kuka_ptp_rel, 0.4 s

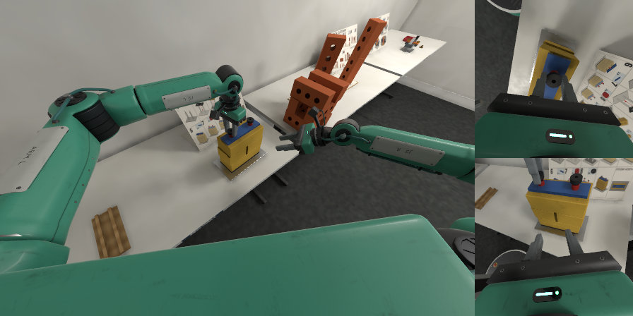R joints 61 77 -78 123 -83 29 -27, 519 -235 228, 41 70 -59, 87 -50 1, 47. L joints 87 10 -89 83 -93 90 -154, 600 -47 237, 0 0 -100, 73 68 0, 29. Torso joints 639. Base. Camera 128 -12 691, 59 -8 -80, -13 -99 0

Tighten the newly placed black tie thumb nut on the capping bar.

R: PTP_REL {A1 0.05, A2 0.07, A3 0.02, A4 0.13, A5 -0.08, A6 0.02, A7 0.13}
L: PTP_REL {A1 -0.61, A2 -0.15, A3 0.97, A4 -0.15, A5 -0.73, A6 1.01, A7 43.19}
L: GRIP(44.5)
